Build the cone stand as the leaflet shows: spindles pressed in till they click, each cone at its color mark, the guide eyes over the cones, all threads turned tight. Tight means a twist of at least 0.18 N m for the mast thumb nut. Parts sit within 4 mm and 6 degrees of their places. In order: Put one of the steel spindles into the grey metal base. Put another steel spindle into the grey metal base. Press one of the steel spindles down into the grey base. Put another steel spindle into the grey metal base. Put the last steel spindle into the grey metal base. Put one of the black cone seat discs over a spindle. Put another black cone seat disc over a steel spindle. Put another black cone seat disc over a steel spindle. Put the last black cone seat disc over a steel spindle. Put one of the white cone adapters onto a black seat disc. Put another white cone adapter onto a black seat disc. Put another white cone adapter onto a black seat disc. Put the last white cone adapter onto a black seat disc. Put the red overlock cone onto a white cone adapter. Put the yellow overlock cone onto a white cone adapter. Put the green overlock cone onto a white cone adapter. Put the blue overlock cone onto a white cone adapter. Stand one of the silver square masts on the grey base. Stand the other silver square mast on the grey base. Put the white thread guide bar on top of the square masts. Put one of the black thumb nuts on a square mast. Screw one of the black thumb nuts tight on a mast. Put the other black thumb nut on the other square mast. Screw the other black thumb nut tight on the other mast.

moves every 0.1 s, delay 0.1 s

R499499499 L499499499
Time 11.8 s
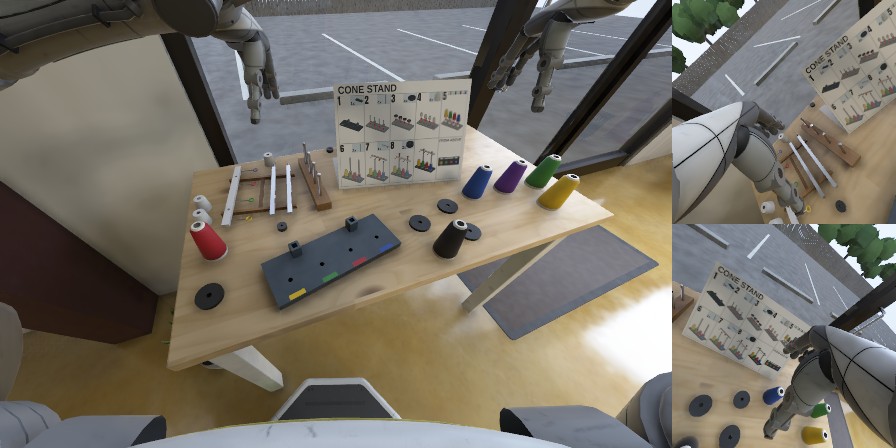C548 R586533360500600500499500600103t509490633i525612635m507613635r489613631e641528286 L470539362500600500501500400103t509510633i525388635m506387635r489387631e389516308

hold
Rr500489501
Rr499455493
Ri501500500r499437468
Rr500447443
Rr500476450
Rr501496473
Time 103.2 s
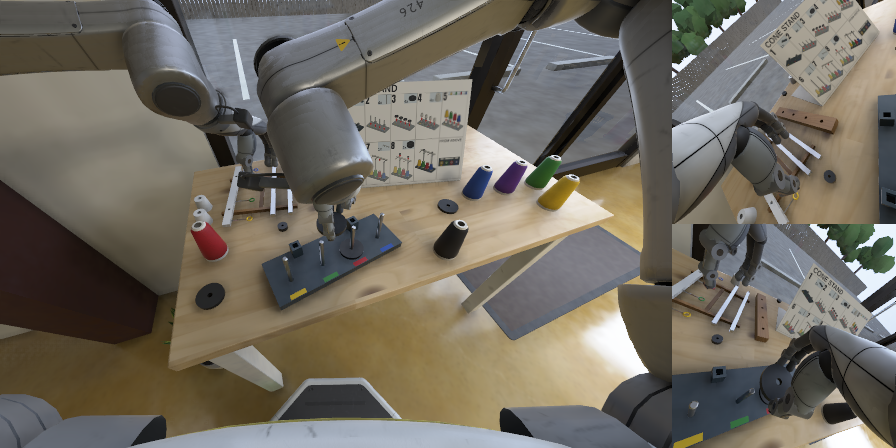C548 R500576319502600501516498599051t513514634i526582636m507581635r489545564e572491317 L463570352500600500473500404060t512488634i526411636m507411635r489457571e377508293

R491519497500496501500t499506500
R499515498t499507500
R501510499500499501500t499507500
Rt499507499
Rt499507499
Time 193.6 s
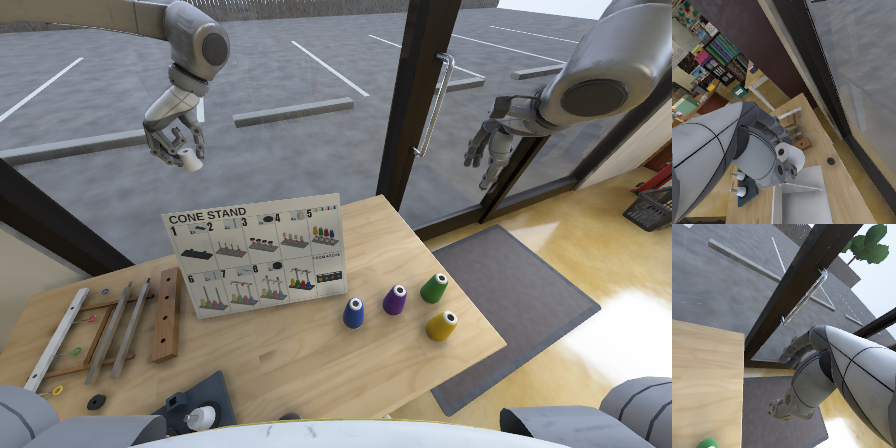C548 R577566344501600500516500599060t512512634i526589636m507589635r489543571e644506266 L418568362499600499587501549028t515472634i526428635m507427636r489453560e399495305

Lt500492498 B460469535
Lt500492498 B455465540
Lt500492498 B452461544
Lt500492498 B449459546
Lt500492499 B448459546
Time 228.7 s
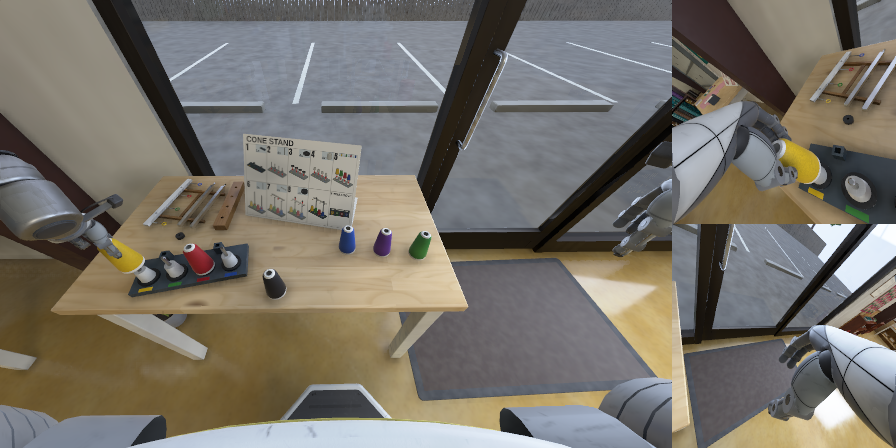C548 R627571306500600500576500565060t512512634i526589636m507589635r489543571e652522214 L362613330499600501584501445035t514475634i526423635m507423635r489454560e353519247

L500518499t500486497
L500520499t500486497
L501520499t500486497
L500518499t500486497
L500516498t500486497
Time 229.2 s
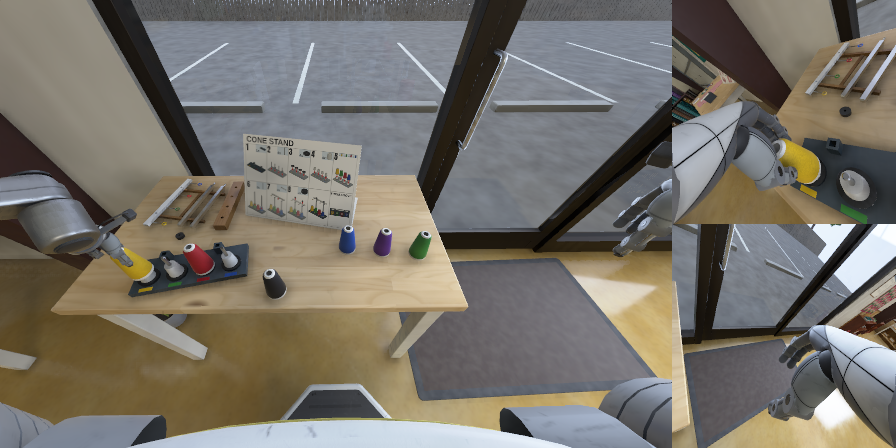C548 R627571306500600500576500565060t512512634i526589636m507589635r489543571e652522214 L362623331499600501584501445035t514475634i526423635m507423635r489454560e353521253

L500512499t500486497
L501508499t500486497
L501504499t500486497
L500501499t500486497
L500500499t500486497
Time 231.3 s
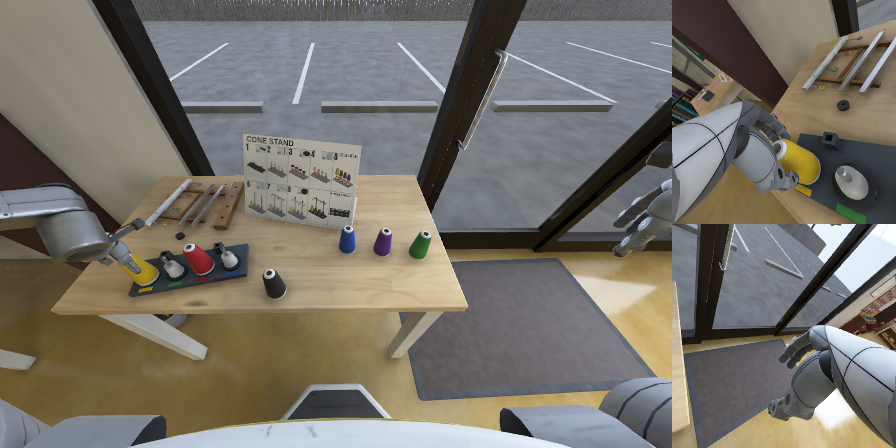C548 R627571306500600500576500565060t512512634i526589636m507589635r489543571e652522214 L362630331499600501584501445049t513482634i526417635m507417636r489456566e353524257

Lr500500503
hold
L500497499
L500485499r500500501
L501471499
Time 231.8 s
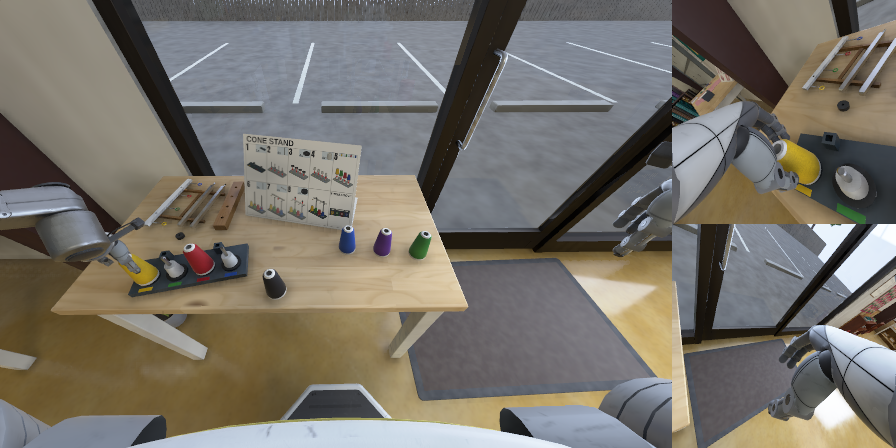C548 R627571306500600500576500565060t512512634i526589636m507589635r489543571e652522214 L362630331499600501584501445049t513482634i525417635m507416636r489457571e353524256

L508460500500503500500
L518458501500506500500
L534471503500508500500
L548487506500508500500
L554496507500508500500e506497531
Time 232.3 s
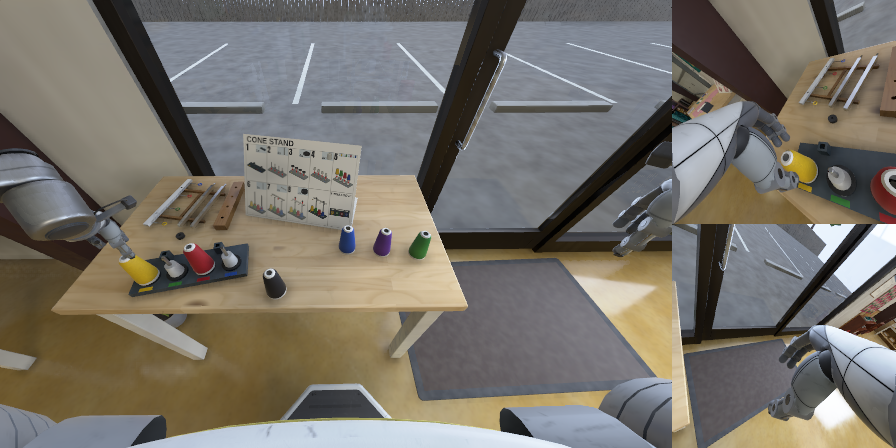C548 R627571306500600500576500565060t512512634i526589636m507589635r489543571e652522215 L373612332499600501578502438049t513482634i525416635m507416636r489457571e353519249

L555499508500509499500
L555500506499509499500
L555500505499508500500
L555500505500508500500
L555500506500509499500
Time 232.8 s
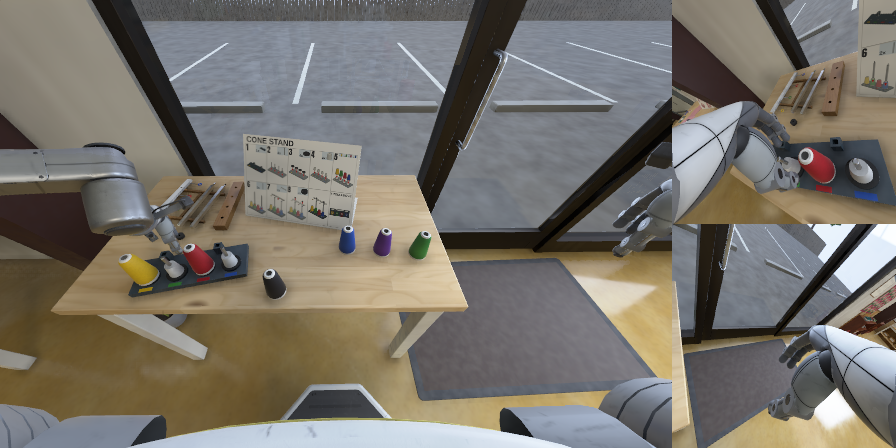C548 R627571306500600500576500565060t512512634i526589636m507589635r489543571e651522214 L403612335499600501568502426049t513482634i525416635m507416636r489457571e358520269

L554500507500509499500e524501546
L554500506500508500500e528501548
L554500506500508500500e530503546
L554500506500509499500e534504543
L554500506500509499500
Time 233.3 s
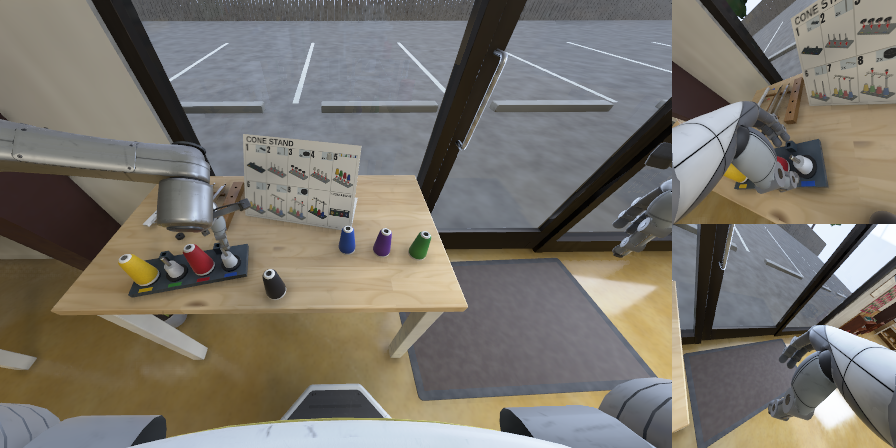C548 R627571306500600499576500565060t512512634i526589636m507589635r489543571e651522214 L432612339499600501555502417049t513482634i525416635m507416636r489457571e371521294

L554500506500509500500
L554500506500508500500
L554500506500508499500
L553500506500509499500
L553500505500509499500
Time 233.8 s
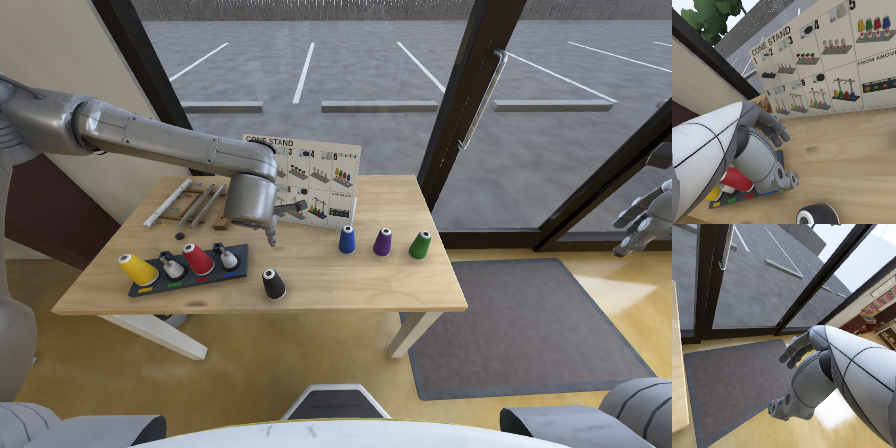C548 R626571306500600499576500565060t512512634i526589636m507589635r489543571e651522213 L459612342499600501542501409049t513482634i525416635m507416636r489457571e393524314

L553500505500508499500e545503523
L553500506501508499500
L553499506501509499500
L553499506500509499500
L553500506500509499500
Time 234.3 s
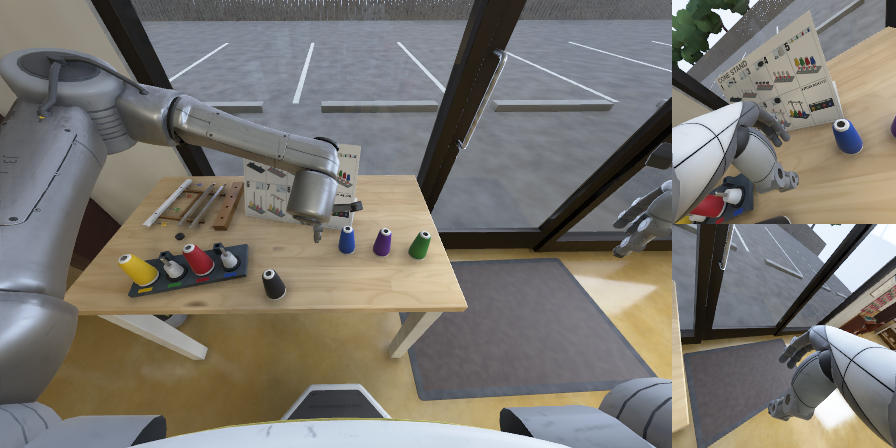C548 R626572306500600499576500565060t512512634i526589636m507589635r489543571e651522213 L492613346499600501526501403049t513482634i525416635m507416636r489457571e418526326

L553500506501509499500
L553499506501508499500
L553499506501508499500
L553500506501509499500
L552500506501509499500
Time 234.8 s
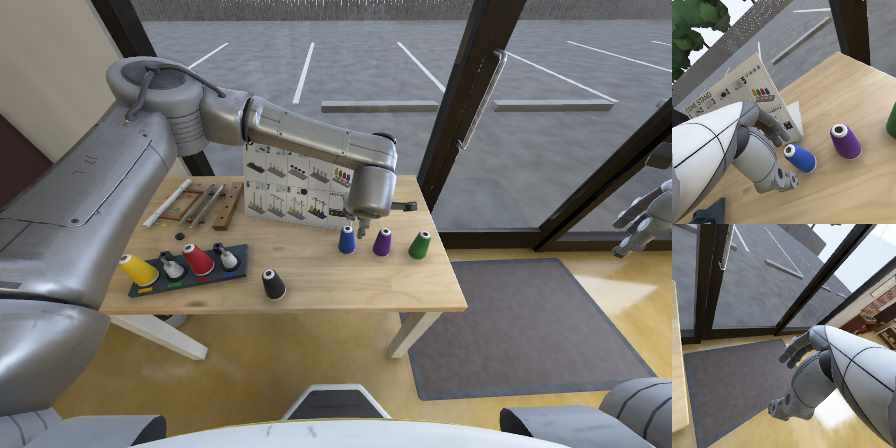C548 R626572306500600500576500565060t512512634i526589636m507589635r489543571e651522213 L522613350499600501510501401049t513482634i525416635m507416636r489457571e442529330

L553499507500509499500
L553499507500508499500
L553499507501508499500
L553499507501509498500
L552501506501509498500
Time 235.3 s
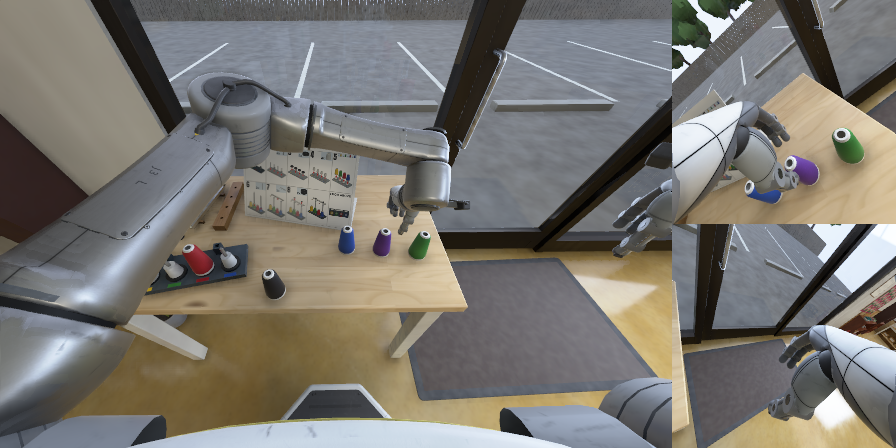C548 R626572306500600500576500565060t512512634i526589636m507589635r489543571e651522214 L549613353499600500496500400049t513482634i525416635m507416636r489457571e465534329

L549505506501508499500
L537512505501507499500
L523519504502506498500
L509519502502504498500
L501514501
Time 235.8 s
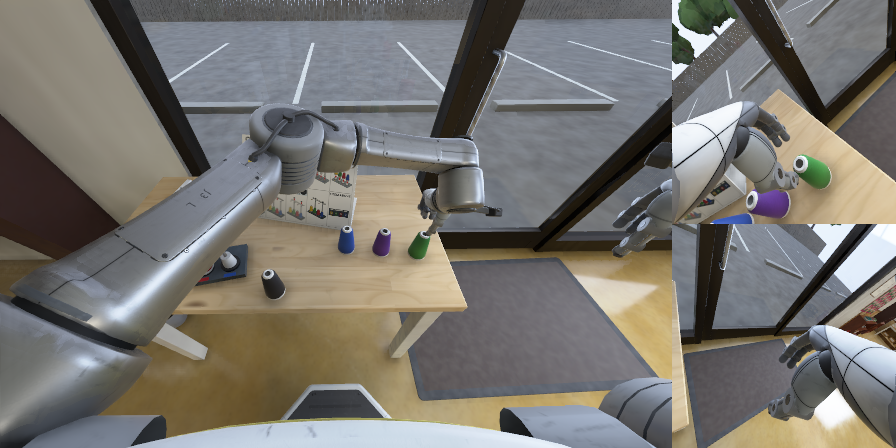C548 R626572306500600500576500565060t512512634i526589636m507589635r489543571e650522214 L572619356499600500482500402049t513482634i525416635m507416636r489457571e483542323

L498506501
hold
hold
hold
hold
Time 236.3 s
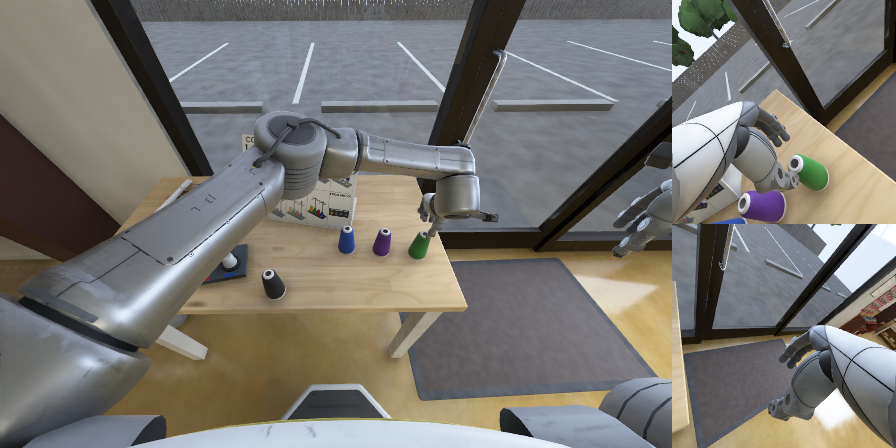C548 R626572306500600500576500565060t512512634i526589636m507589635r489543571e650522214 L573623356500600501480501402049t513482634i525416635m507416636r489457571e484544323

L497499499
L496499499
hold
L499499499
hold
hold
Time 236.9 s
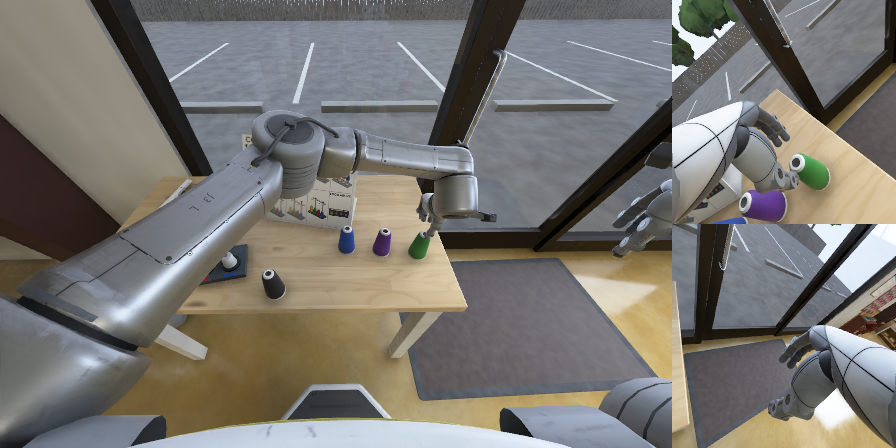C548 R626572306500600500576500565060t512512634i526589636m507589635r489543571e651522214 L572623356500600501480501402049t513482634i525416635m507416636r489457571e484544323

L499505498
L499511497500501500500
L499514497
L499516498
L499518498500500500500e502519498
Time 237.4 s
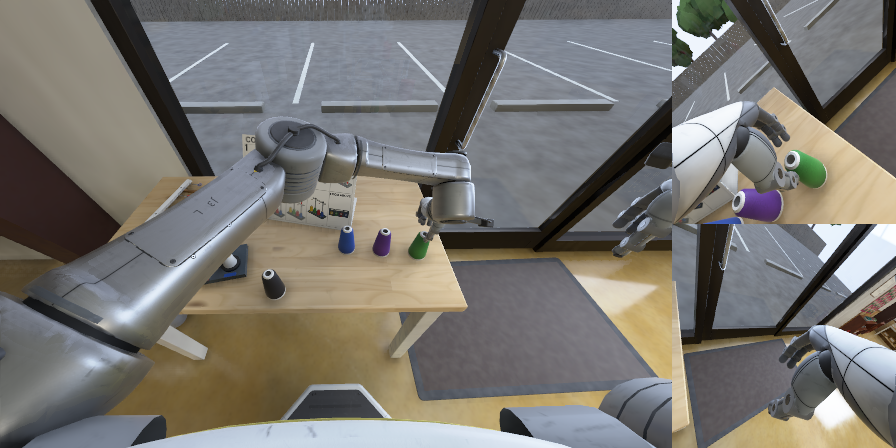C548 R626572306500600500576500565060t512512634i526589636m507589635r489543571e650522214 L572627356500600501479501402049t513482634i525416635m507416636r489457571e484546323

L499518498e500524498
L499514499e499520498
L499509499e502514497
L498507499
L499503499
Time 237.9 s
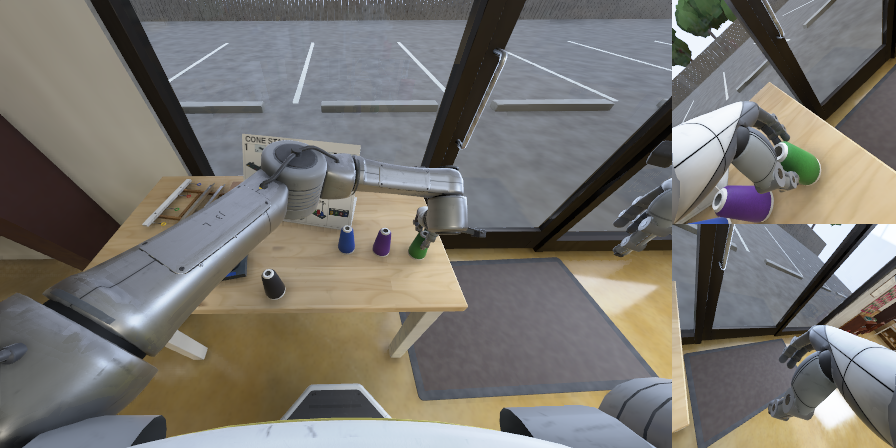C548 R626571306500600500576500565060t512512634i526589636m507589635r489543571e650522214 L572635356500600501479501402049t513482634i525416635m507416636r489457571e484555322

hold
L499499499
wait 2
Lt500498500i500501500m500502500
Lt501495500i500505500m500506500
Lt501495500
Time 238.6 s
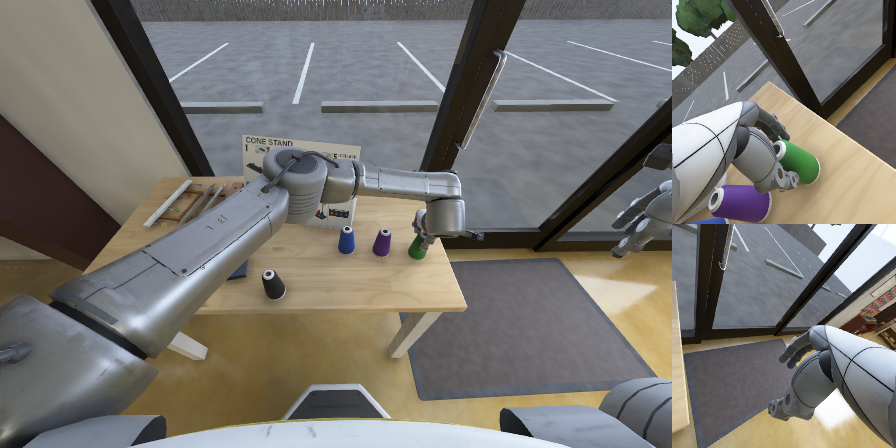C548 R626572306500600500576500565060t512512634i526589636m507589635r489543571e650522214 L572638356500600501479501402049t513482634i525417635m507417636r489457571e484557322

Lt501495500i500505500m500506500
Lt501495500i500505500m500506500
Lt500500499i500505500m500501500
Li500502500
Lt501493499m500504499r500500499
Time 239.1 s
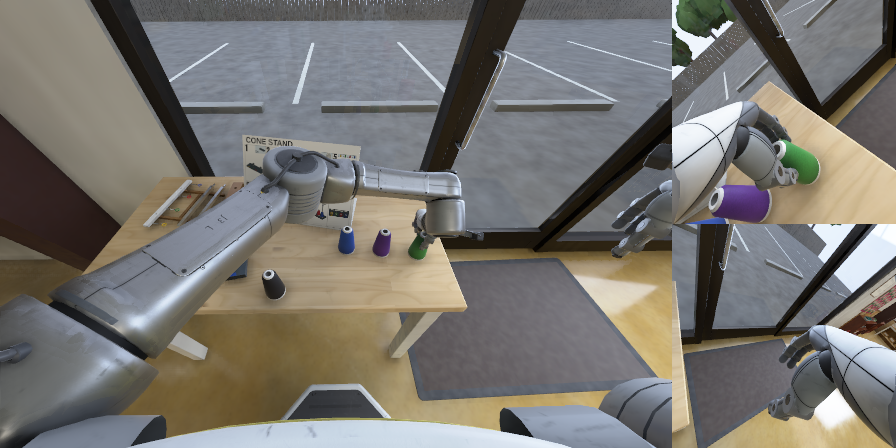C548 R626572306500600500576500565060t512512634i526589636m507589635r489543571e650522214 L572638356500600501479501402038t514478634i526424636m507423636r489457571e484557322

Lt501486498i500503499m500507498r500500497
Lt501487498m500506498
Lt501489498i499504499m500506498r500500497
Lt501489498r500500497
Lt501489498r500500497
Lt501489498r500500497
